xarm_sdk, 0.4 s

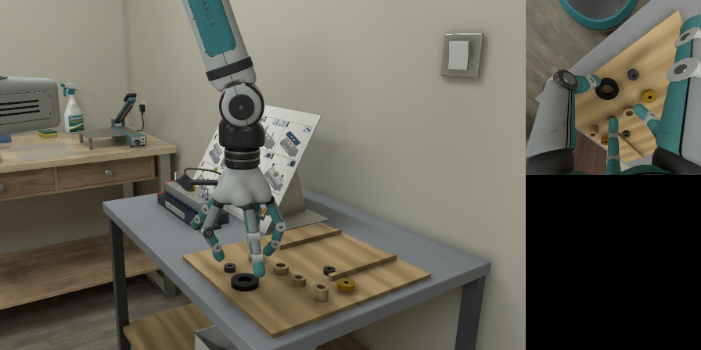R 303 -373 75, 1 1 -100, 89 -45 0, 72, tips 0 -44 147, 113 -36 129, 25 35 146, -26 36 147, -110 -35 132. Base. Camera -348 -787 413, 84 48 -26, 50 -87 1
arm.set_servo_cartesian([302.9, -373.4, 74.7, 179.7, -0.6, 63.4])
arm.set_gripper_position(385)
arm.move_thumb(0.0, -44.2, 146.6)
arm.move_index(112.8, -36.3, 129.2)
arm.move_middle(25.4, 35.1, 146.5)
arm.move_ring(-25.6, 35.5, 146.6)
arm.move_little(-110.3, -35.4, 131.7)
base.move(0.0, 0.0, 0.0)

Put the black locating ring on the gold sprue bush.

arm.set_servo_cartesian([294.1, -385.6, 54.0, 180.0, -0.1, 63.4])
arm.move_index(112.5, -36.2, 129.6)
arm.move_middle(25.4, 35.3, 146.4)
arm.move_ring(-25.6, 35.7, 146.5)
arm.move_little(-114.3, -37.4, 127.6)
